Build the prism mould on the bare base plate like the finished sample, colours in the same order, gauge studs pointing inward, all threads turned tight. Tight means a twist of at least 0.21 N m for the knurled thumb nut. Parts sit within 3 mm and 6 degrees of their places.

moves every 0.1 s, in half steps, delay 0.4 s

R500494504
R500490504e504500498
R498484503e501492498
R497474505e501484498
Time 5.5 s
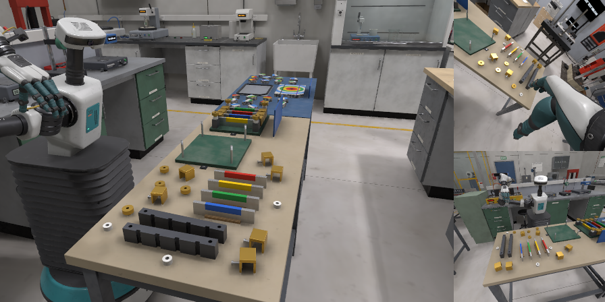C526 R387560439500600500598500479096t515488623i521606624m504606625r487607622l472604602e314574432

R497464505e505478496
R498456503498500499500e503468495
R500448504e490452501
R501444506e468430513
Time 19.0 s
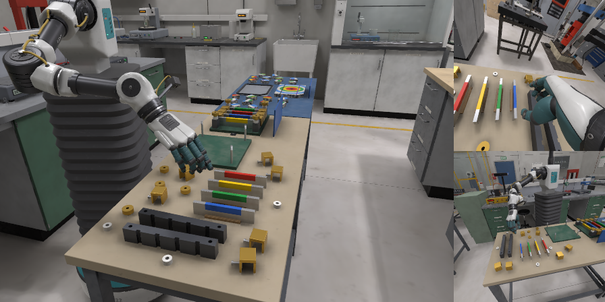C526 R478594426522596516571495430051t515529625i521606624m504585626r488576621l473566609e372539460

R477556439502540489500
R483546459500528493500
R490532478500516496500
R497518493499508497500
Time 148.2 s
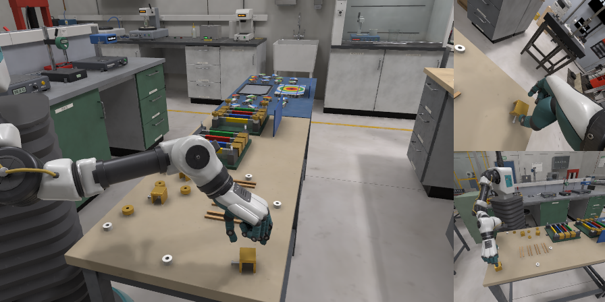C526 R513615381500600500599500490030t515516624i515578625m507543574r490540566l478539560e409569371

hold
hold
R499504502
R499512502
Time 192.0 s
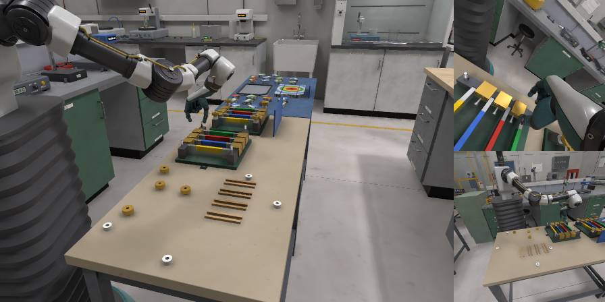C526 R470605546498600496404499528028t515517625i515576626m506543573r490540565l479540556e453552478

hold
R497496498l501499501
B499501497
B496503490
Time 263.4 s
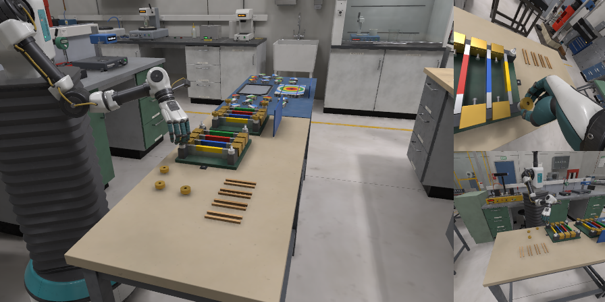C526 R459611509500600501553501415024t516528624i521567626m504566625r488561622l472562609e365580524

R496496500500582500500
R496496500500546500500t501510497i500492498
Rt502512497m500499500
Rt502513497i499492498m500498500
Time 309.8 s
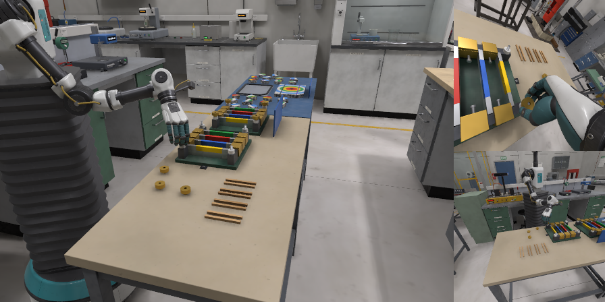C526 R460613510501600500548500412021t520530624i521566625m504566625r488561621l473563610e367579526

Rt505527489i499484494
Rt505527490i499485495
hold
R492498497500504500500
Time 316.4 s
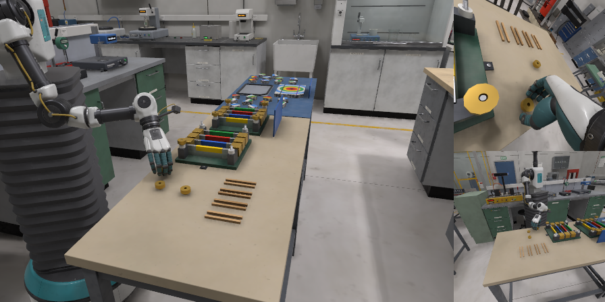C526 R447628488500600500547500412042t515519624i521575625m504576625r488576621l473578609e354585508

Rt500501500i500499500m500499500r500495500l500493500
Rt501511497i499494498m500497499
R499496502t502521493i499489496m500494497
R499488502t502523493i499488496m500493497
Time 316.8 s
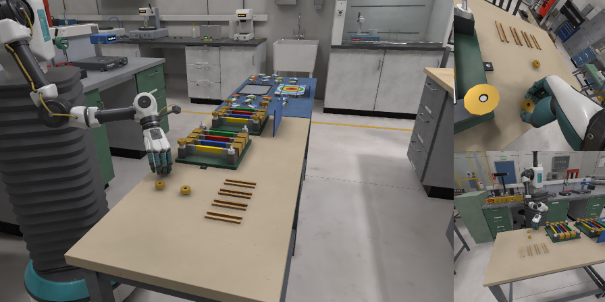C526 R447628488500600500546500411027t515524625i521567626m504566625r488567621l473569609e354585508

R499476502500498500500t502521494i500487497m500492498r500498500l500498500
R499458502t502519494i500487496
R497442501t501518495
R499424502t501517495i499489497m501493497
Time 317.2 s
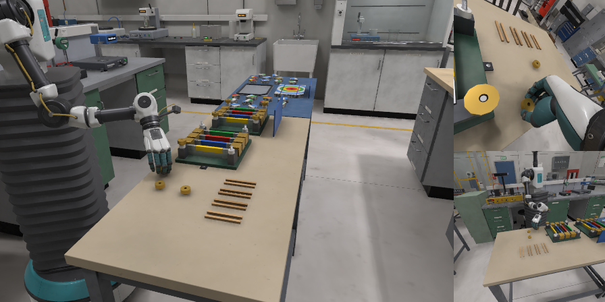C526 R447628488500600500546500411023t515527624i521566625m504566625r488562621l472564609e354585508

R499414502t501514496i499491497m501494497
R499418502t501511497i499492498m500496498
R499428502t501510498i499493499
R498450503t501510498
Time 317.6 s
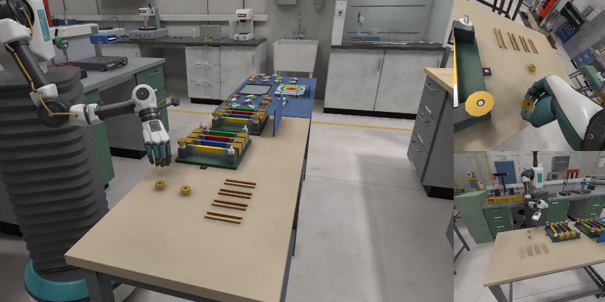C526 R447620488500600500547500412023t515527624i522566625m504565626r488560621l472562609e355584507

R499468502i500492498
R499482502t500509498i500493498
Rt500508498i500494498m501497499
Rt500507498i499495498
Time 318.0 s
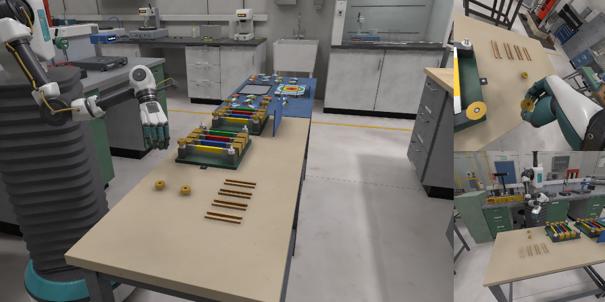C526 R447605488500600500547500412024t515527624i521566626m504565625r488560621l472562609e358583506

hold
Rt501510498i500494499
Rt501515496i500492498m500495498 B502499502
R497496501t501517495i500490497 B508496507
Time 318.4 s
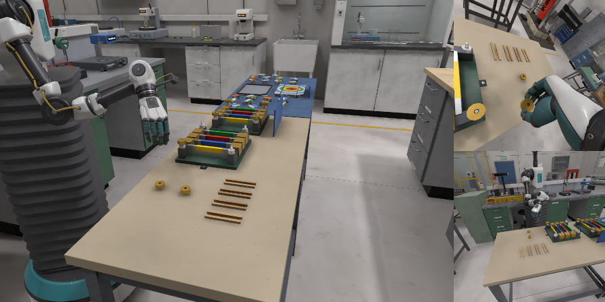C526 R447602488500600500547500412024t515526624i521566625m504565625r488560621l472562609e360582505

Rt501517496m500494498r500499500l500499500 B518492516
Rt502515496 B528488524
B536484531
Rt502514497i499491498 B541482536
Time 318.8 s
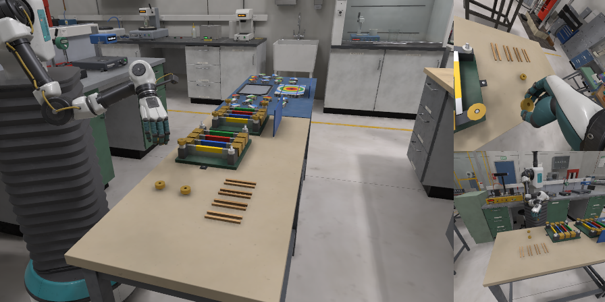C526 R447602488500600500547500412024t515526624i521566625m504565625r488560621l472562609e360582505

R502498504m500495499 B546480540
Rt501513497 B548479541
Rt501512497i499492498 B546480540
Rt501509498i499493499m501496499 B544481539
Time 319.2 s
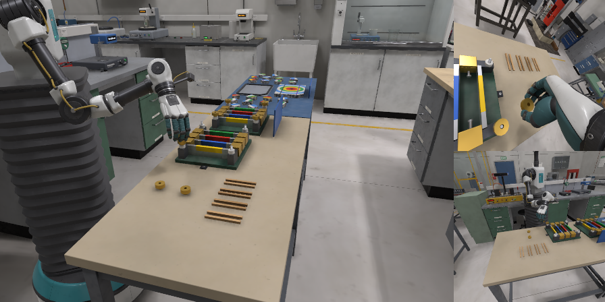C526 R466602496500600500554500416023t515527624i522565625m504565625r488559621l472561609e375582507

Rt501507499i499494499 B540483536
Rt500506499i500495499m500497499 B534486530
Rt500505499i500496499 B525489522
Rt500504499i500497499m500498499 B516493514
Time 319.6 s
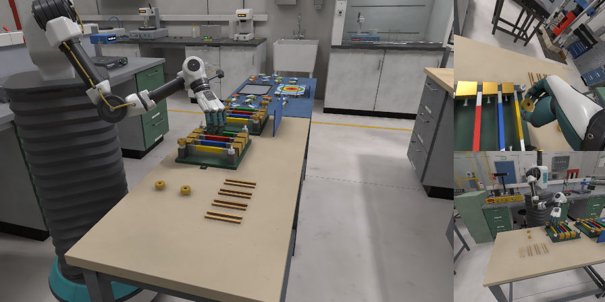C526 R494602511500600500563500422024t515526624i521566626m504565626r488559621l472561609e401582511

Rt500503499
Ri500498499
hold
Rt500508499i500496499
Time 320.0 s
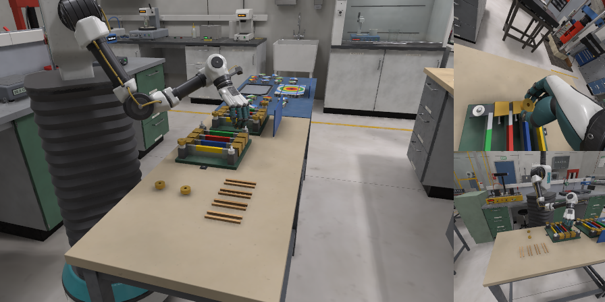C526 R512602524500600500569500428025t515525625i521565626m504564626r488559621l472561609e421582517

Rt501511498i499494499m500497499
Rt501513497i499494498
Rt501511497
Rt500508499i500495499
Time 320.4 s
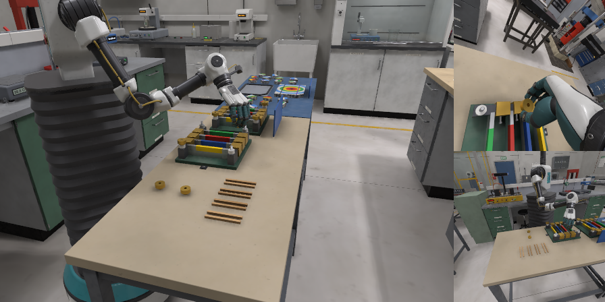C526 R511602525501600500569500428025t515524624i521565625m504564625r488559621l472561609e423582517

Rt500507499
Rt500508499i500494499
Rt500507499i500495499
R499496502500494500500t500506499i500496499m501497499
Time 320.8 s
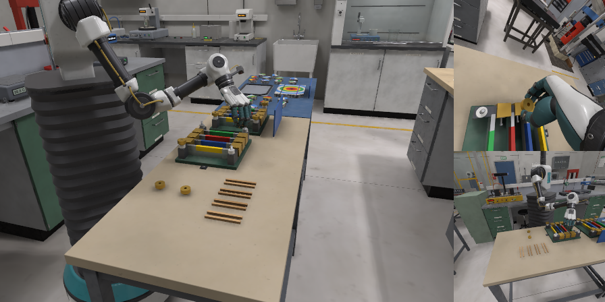C526 R512602525500600500569500428024t515526624i521566625m504564626r488559621l472561609e423582518

R500496504500486500500t500504499i499497499m501498499
R499496509500470500500t500503499
R500496514500454500500i500498499
R502496520500436500500m500499500
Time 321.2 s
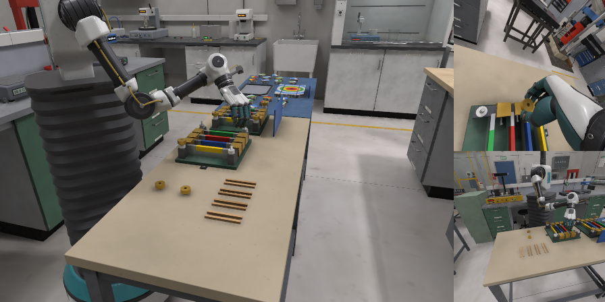C526 R512602525500600500570500428025t514525625i521565626m504564626r488559621l472561609e423582518

R502496523501424498500t501506499
R502496523501416498500t501510498i499496499m500497499
R502496523501416498500t501511498i499495499
R503496525501418498500i499494499
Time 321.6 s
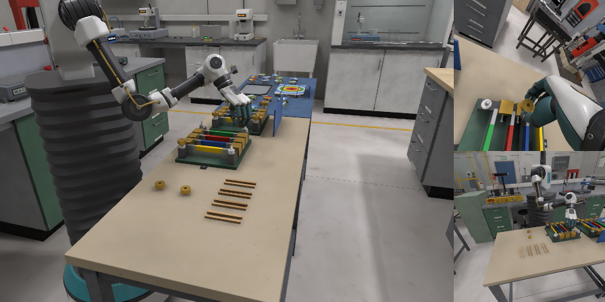C526 R512602527500600500585500447025t514524625i521565625m504564625r488559621l472561609e421583514

R503496525500418500500t501509498
R501498524500420500500t501507499i500495499
R502496523503424499500t501506499
R503496521503430499500t501505499i500496499m500497499
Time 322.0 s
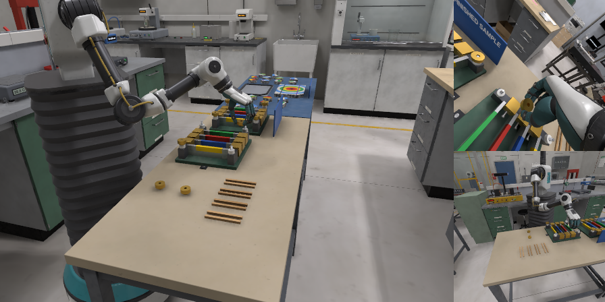C526 R513602531501600500600499502024t515526624i521566625m504565626r488559621l472561609e419581501

R505496519502434501500t500504499i500497499m500498499
R505496519500436500500
R503496518500438500500t500503499i500498499
R503496518500438500500t500505499i500497499
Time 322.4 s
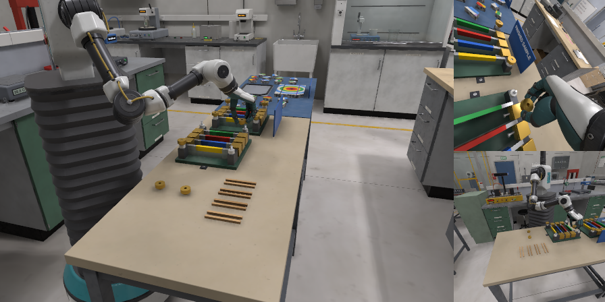C526 R514602536501600500584499554025t515525625i521566626m504564626r488559621l472561609e423575490

R503496518502438501500t500509498i500496499m500498499
R502496520502438501500t501513497i499494499m500497499
R500496519500438500500t501514497i499493499m500496499
R501498517500440500500i499492498
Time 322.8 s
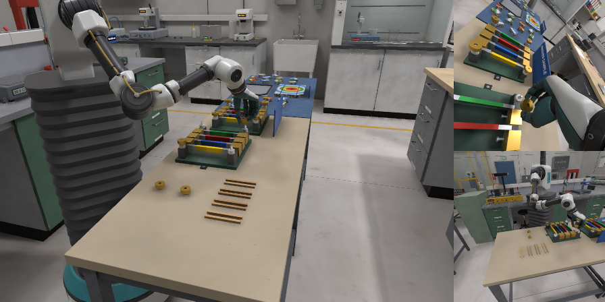C526 R515602539500600500552500585025t515524624i521565625m504564625r488559621l472561609e430570489

R501500517500440500500t501511498
R502504515500448500500t501509498i500493498
R500508512500460500500t501507499i500495499
R497510508500474500500t500506499m500497499
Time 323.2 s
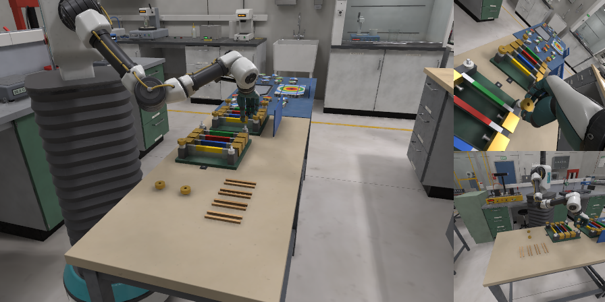C526 R516603543499600501511499599024t515527624i521566626m504565626r488559621l472561609e439567497

R497508505500486500500t500505499i500496499
R497504501t500504499i500497499m500498499
hold
Rt500503499i500498499
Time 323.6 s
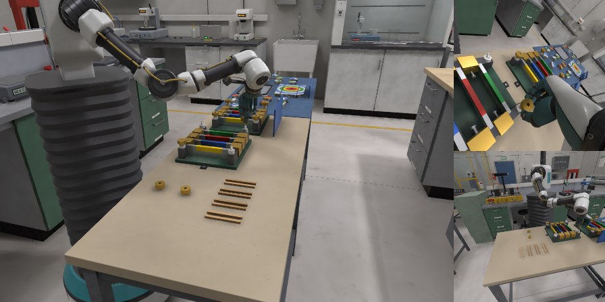C526 R517605546499600501478499598024t515525625i521566626m504564625r488559621l472561609e448562509

Rt500505499
Rt501508498i500496499
Rt501513497i499494499m501497499
R498498503498500499500t501514497i499493499m501496499
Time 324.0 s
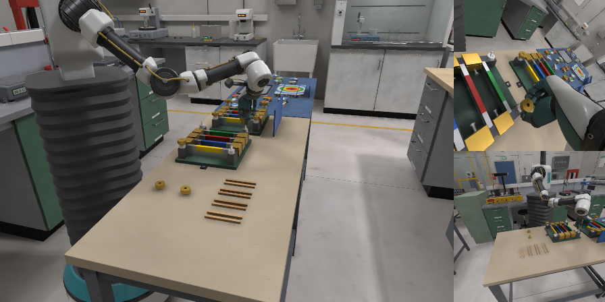C526 R517606546498600501474499597025t515524625i521565625m504564625r488559621l472561609e449561511

R498502503498500496500i499492498
R500506504m500495498
R498508503t500510498i500493498
R498506503498500499500t500508498i500494498m500496498
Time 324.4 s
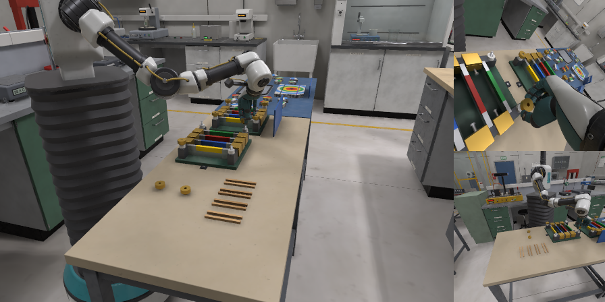C526 R517606546499600501475499597024t515526624i521566626m504564625r488559621l472561609e449561511

R497504501t500507499i500495499m500497499
Rt500506499i500496499
Rt500507499
R497496501
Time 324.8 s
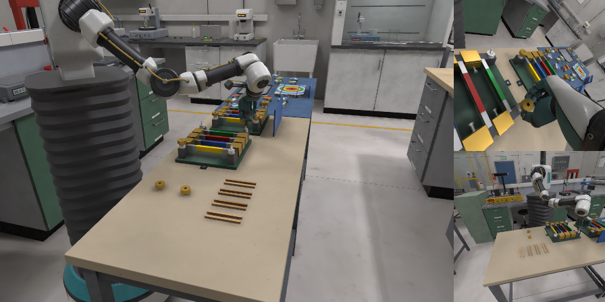C526 R517608547500600500475500597024t515526624i521565626m504564625r488559621l472561609e449562513

Rt501506499m500498499
Rt501505499i499497499
R497498501
R497502501t500504499
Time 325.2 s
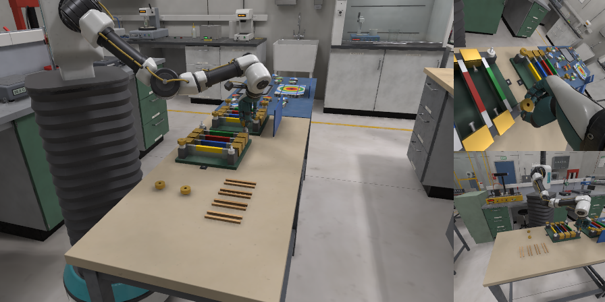C526 R517609546500600499475501597024t514525625i521565626m504564625r488559621l472561609e448562513

R497504501502500501500t500505499
R497504501t500507498i500496499
R497502501500520500500t500509498i500495499
R497500501499552497500t500510498m501497499
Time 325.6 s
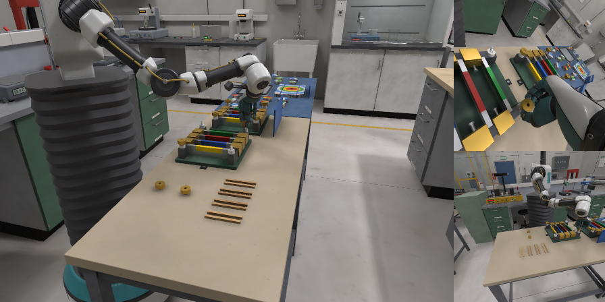C526 R517609546500600499475501597025t515525625i521565625m504564625r488559621l472561609e448562513

R496498500499576497500t501512497i500494498
R496498500501584498500i500493498
R497498501500586500500m500496499
R499498502500584500500t503511498
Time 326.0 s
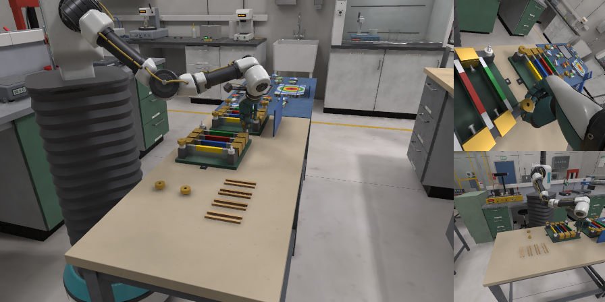C526 R518611546500600499484500599024t514525624i521565625m504564625r488559621l472561609e448563512

R499498502501586498500m500495498
R497498501501586498500t503512498
R497498501501590498500t502511498m500496499
R498498499500594500500t502510498i499493499
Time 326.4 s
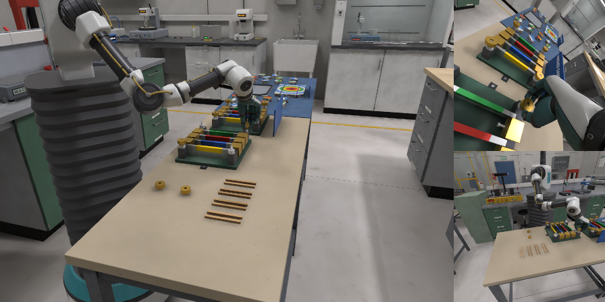C526 R518611546500600499540501592024t513526624i522565625m504564625r488559621l472561609e436571502

R498498499500598500500t502509498i499494499
R498498499498604499500t502507499i499494499
R498498499498604499500t501505499i499495499m500497499
R498500499497606501500t501504499i499496499m500498499
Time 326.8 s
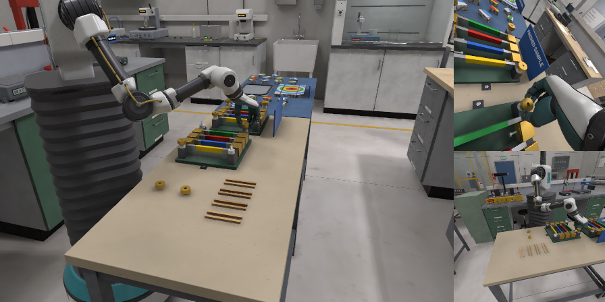C526 R518611546500600500586499551023t514526624i522566625m504564625r488559621l472561609e425579505

R498500499499608502500t501503499
R498498499500608500500i500497499
R498498499498606499500t500504499i500496499m500499500
R496498500498606499500t501509499i500495499
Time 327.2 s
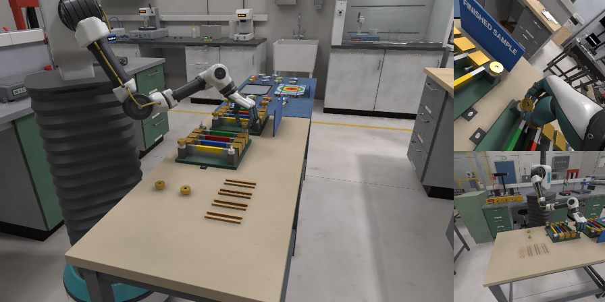C526 R518611546501600501598500482024t515526625i521566626m504564625r488559621l472561609e420584522

R496496500500604500500t501512498i500494499m500498500
R497496501500602500500t502513497i499493498m500498499
R498496499500600500500t502510498i499494498
R497496498500596500500t502507499i499495499
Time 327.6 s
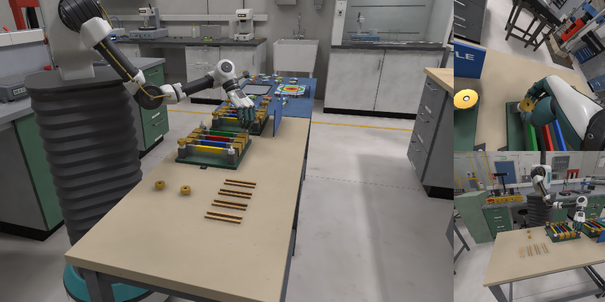C526 R518611546500600500559500419025t514524624i521565626m504563625r488559621l472561609e426579538

R495496497500570500500t502505499i500496499
R497496498500536500500t502505499m500499500
Rt502505499i500497499
Rt502505499
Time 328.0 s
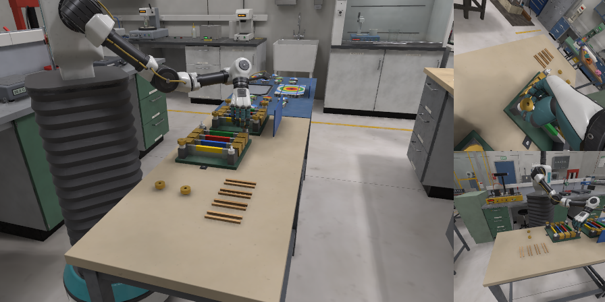C526 R517611546500600500492500400024t514526624i521565626m504563625r488559621l472561609e440565548

hold
Rt501504500i500498500
Rt500502500i500499500
R497498501500492500500t500499500i500502500m500502500r500501500l500501500
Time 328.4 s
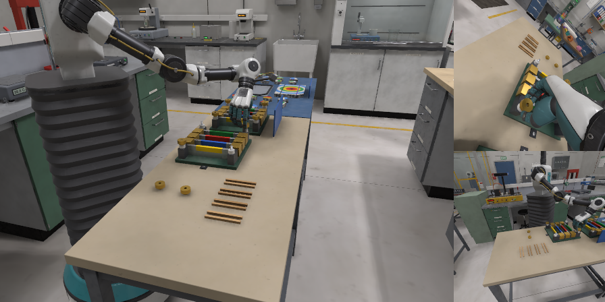C526 R517611546500600500468500405025t514524625i521565626m504563625r488559621l472561609e447556550

R498500503500460500500t500497500i500504500m500504500r500504500l500504500
R497502505500426500500t501495500i500506500m500507500r500507500l500507500
R495502504498404499500t501498500m500507500r500510500l500510500
R496498502498398499500t501501500r500509500l500509500
R497496501500394500500
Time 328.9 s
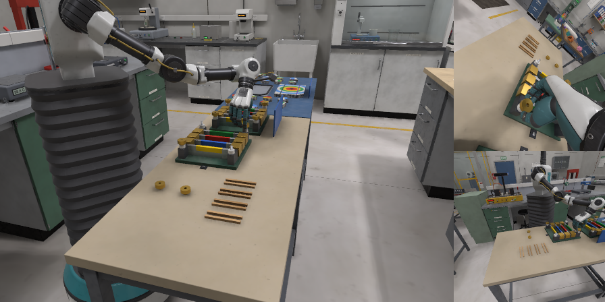C526 R517611546500600500470500405026t513523625i521565626m504563625r488559621l472561609e447557550

R497496501500394500500
R496496500498392499500
R496496500498390499500
R497496501500388500500
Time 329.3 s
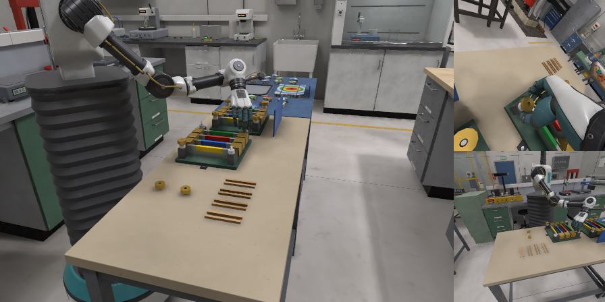C526 R517612546500600500530500404036t514520625i521571626m504571625r488569621l472571609e433572545

R497496501500388500500
R497496501500388500500
R497498501500392500500
R497498501502396501500
